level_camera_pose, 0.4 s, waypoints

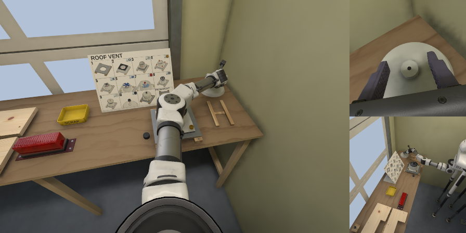R 246 526 807, 15 58 80, 98 0 -18, 60. Base. Camera 605, 0 73 68, 100 0 0
R561632452515558580598500482060 B500500500

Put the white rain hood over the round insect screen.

R561640454515558580598500482060
